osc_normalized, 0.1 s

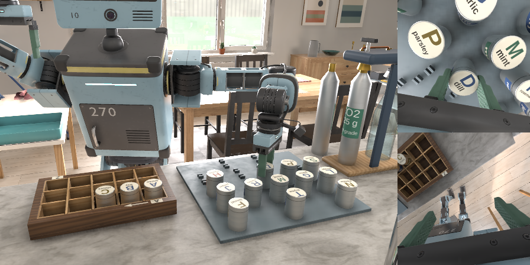R 345 -198 390, 0 0 -100, 0 -100 0, 110. L 349 500 66, 0 1 -100, 87 -50 0, 46. Base. Camera 1223 327 505, -94 -3 -35, -3 100 1

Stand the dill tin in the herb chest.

[0.000, 0.000, 0.000, 0.000, 0.000, 0.000, -1.00, 0.003, -0.009, 0.094, 0.000, 0.000, 0.000, 0.30, 0.000, 0.000, 0.000]
